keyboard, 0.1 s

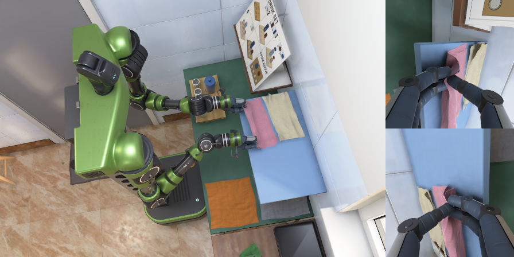R 96 1445 525, 76 64 7, -64 77 -6, 0, tips 0 -3 141, 12 6 144, -12 7 144. L 58 1446 715, 76 65 10, 64 -76 8, 0, tips 0 4 141, 12 -6 144, -12 -7 145. Base. Camera 1825, -12 91 39, 99 13 0

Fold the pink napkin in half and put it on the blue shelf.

-
